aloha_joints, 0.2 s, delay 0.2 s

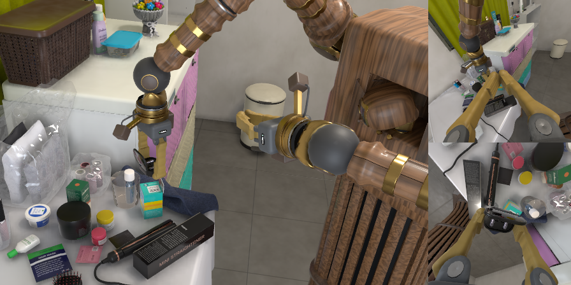R joints 128 -8 -23 96 37 -40 -37, 491 -321 191, 0 0 -100, -2 -100 0, 52. L joints 90 28 89 105 -38 -23 -55, 416 -120 376, -10 -96 -26, -100 10 0, 0. Torso joints 438. Camera 915 388 759, -55 -65 -52, -79 61 7
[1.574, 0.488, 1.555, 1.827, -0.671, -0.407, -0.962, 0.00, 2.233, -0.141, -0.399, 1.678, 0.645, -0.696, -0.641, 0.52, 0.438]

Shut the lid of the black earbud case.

[1.581, 0.303, 1.497, 1.724, -0.694, -0.304, -0.934, 0.00, 2.511, -0.030, -0.284, 1.906, 0.333, -0.635, -1.296, 0.40, 0.437]
